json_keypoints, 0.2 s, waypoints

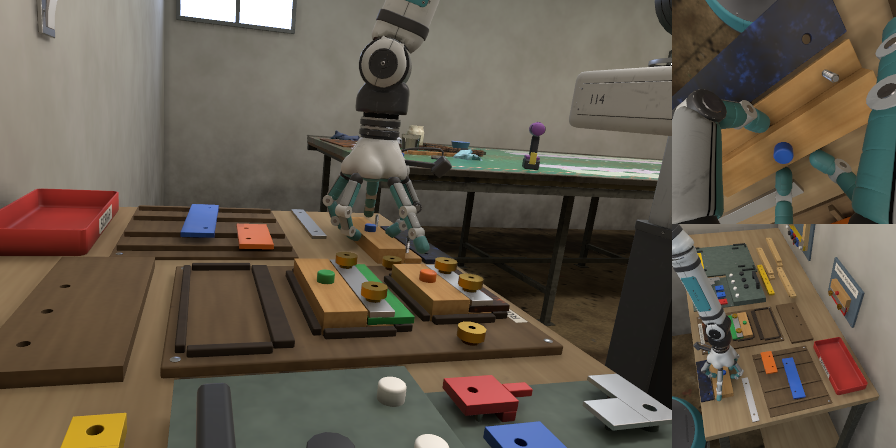R 433 -169 6, 0 0 -100, 100 3 0, 54, tips 0 -35 136, 113 -37 129, 20 29 136, -21 28 136, -111 -36 131. Base. Camera 672 543 195, -24 -94 -23, -97 23 8
{"arm": {"points": [432.8, -169.0, 126.0, 395.9, -169.7, 6.0, 469.7, -167.7, 6.0], "thumb": [0.0, -34.8, 136.4], "index": [113.0, -36.8, 128.9], "middle": [20.1, 28.6, 135.8], "ring": [-20.6, 28.2, 136.2], "little": [-110.7, -35.8, 131.3]}, "base": [0.0, 0.0, 0.000]}

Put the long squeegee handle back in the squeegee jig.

{"arm": {"points": [432.8, -169.6, 120.9, 395.7, -170.2, 0.9, 469.8, -168.5, 0.9], "thumb": [0.0, -34.9, 136.7], "index": [113.2, -36.9, 128.7], "middle": [20.2, 28.9, 135.8], "ring": [-20.3, 28.5, 135.7], "little": [-113.9, -36.7, 127.9]}, "base": [0.0, -0.2, 0.000]}
